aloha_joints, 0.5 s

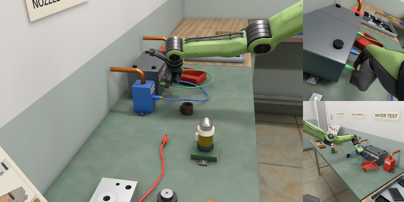R joints 32 42 46 -85 111, 457 -643 902, 22 -8 -97, -65 -75 -8, 0, tips 15 38 105, 19 56 108, 6 45 63, -10 43 55. Torso joints 791. Base. Camera 896 403 1417, -29 -84 -45, -93 35 -5
[0.564, 0.726, 0.805, -1.482, 1.929, 0.00, 0.015, 0.038, 0.105, 0.019, 0.056, 0.108, 0.006, 0.045, 0.063, -0.010, 0.043, 0.055, 0.791, 0.000, 0.000, 0.000]

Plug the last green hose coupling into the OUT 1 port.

[0.536, 0.729, 0.847, -1.502, 1.930, 0.00, 0.019, 0.053, 0.096, 0.022, 0.038, 0.097, 0.006, 0.045, 0.063, -0.010, 0.043, 0.056, 0.791, 0.000, 0.000, 0.000]
